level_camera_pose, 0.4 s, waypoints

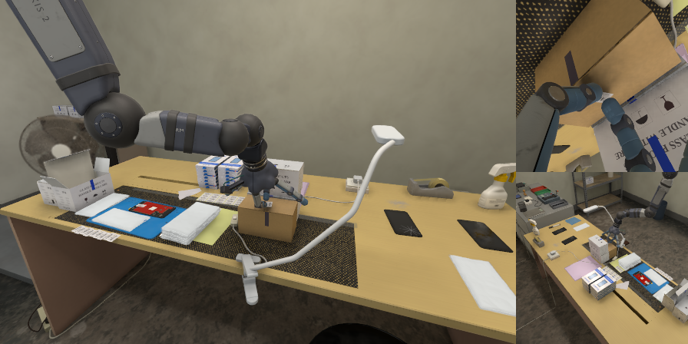R 20 328 632, 17 89 42, 27 -45 85, 5, tips 0 -11 147, 115 0 129, 0 10 146, -114 0 129. Base. Camera 445, 0 36 93, 100 0 0
R505582408517589542527455585005t500500500i500500500m500500500r500500500 B500500500

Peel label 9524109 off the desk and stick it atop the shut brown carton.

R505583410514595528530469590006
